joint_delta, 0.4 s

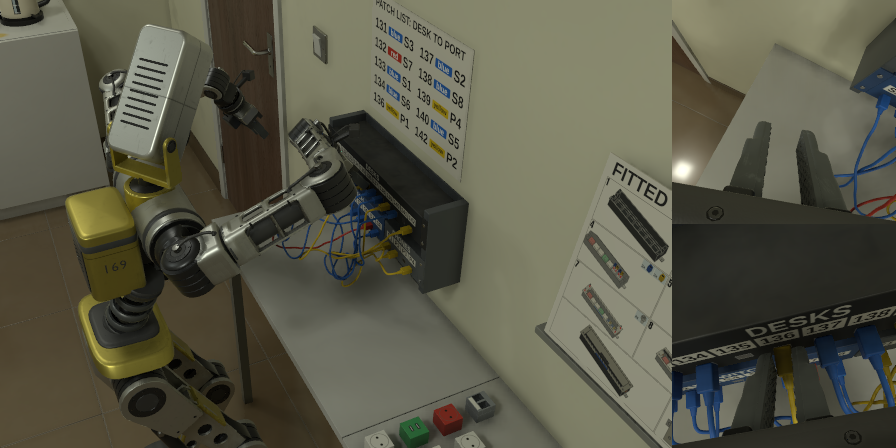R joints 114 10 -104 93 71 -77 -90, 537 12 289, 66 -3 -75, -4 -100 0, 15. L joints 138 80 -116 132 79 -85 -117, 407 330 306, 56 13 -82, 23 -97 0, 23. Torso joints 377. Base. Camera -209 -1341 1245, 37 73 -57, 89 -45 0

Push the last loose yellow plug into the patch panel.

R506499504504504492503514 B500500500
